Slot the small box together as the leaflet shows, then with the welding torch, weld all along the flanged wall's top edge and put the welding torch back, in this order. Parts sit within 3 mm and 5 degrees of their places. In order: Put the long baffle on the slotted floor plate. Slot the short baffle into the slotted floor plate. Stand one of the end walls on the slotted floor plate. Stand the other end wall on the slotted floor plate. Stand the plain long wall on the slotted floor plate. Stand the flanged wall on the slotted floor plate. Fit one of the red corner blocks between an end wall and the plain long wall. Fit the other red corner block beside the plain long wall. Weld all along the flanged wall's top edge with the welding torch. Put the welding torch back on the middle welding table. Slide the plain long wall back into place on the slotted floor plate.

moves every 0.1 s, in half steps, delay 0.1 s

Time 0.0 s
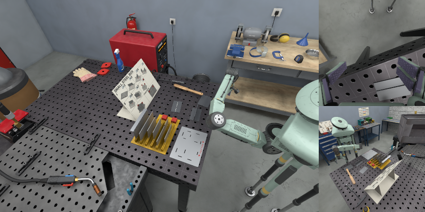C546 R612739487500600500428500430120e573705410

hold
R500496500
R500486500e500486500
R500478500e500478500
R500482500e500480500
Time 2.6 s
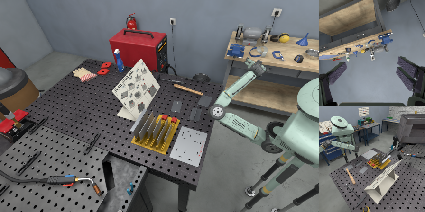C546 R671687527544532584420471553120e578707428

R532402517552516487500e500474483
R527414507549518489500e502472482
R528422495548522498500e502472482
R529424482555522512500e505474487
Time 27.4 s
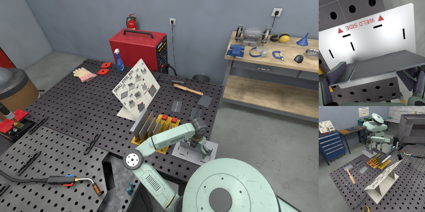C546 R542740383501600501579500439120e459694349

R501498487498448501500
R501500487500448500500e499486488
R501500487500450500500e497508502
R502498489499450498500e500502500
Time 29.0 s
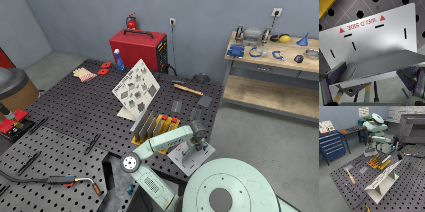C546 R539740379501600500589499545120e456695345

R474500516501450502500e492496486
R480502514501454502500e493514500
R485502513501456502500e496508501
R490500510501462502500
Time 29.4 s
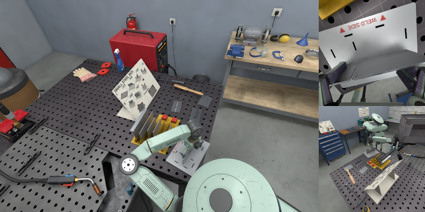C546 R535740381500600500575500566120e454695344

R493500507501466502500
R495502506501468502500
R495500503501474502500
hold
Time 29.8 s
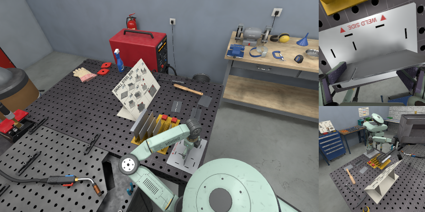C546 R534740382500600500566500575120e454695343

R497502502500480500500
hold
hold
R497500502501500502500
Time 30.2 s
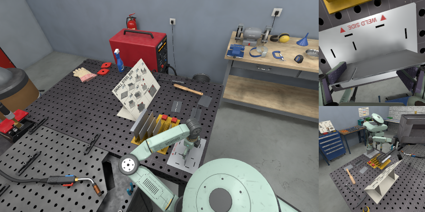C546 R534740382500600500563500577120e454694343

R495498503501516502500
R495494503500536500500
R497486502500550500500
R498460501500556500500e506516518
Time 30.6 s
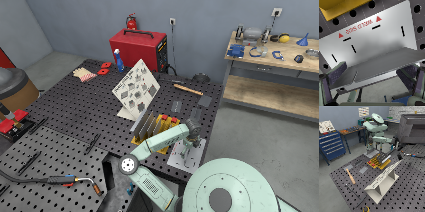C546 R533739383500600501574500567120e454696344

R500432503500558500460e514504520
R495424506500554500460e515488511
R487430512498552501460e514468495
R472450523500544503460e504480492
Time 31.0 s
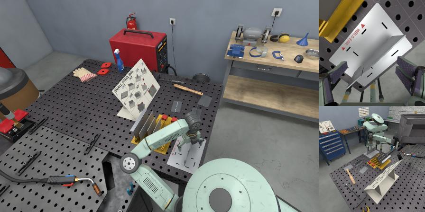C546 R533727384501600501595499531114e456697347

R457470533501536502460e494490485
R449482539500530500460e489492481
R449484539500528500460e492496486
R452482539500528500460e496488483
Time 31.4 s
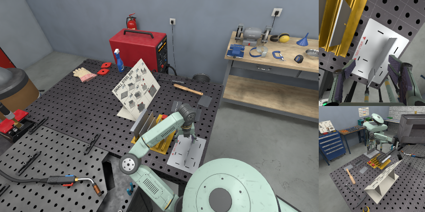C546 R524719390500600500600500502079e455694344

R450482541500528500460e497488485
R448482540501528502460
R449486539501528502462e498498497
R450496536501528502500e496492488
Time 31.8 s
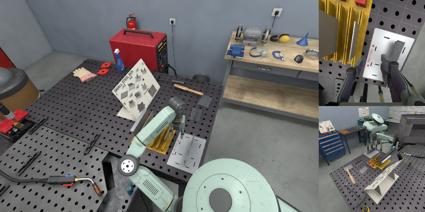C546 R513715398501600500598499481043e454693342

R447508533501526502500e492500489
R454522525501520502500
R462528520500514500500e486514490
R478520511500508500500e490506490
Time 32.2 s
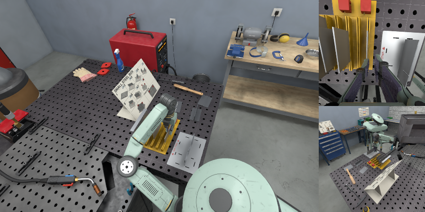C546 R503717405500600500593500463014e453693340

R492506503e495500493
hold
hold
R500524500
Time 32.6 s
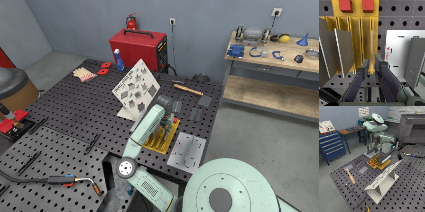C546 R500719407500600500592500460014e452694339

R501546502
R501554502
R501546502502500499486
R500528500
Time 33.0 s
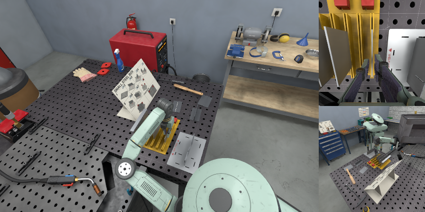C546 R500727407500600500592500460014e450698339

hold
hold
hold
hold
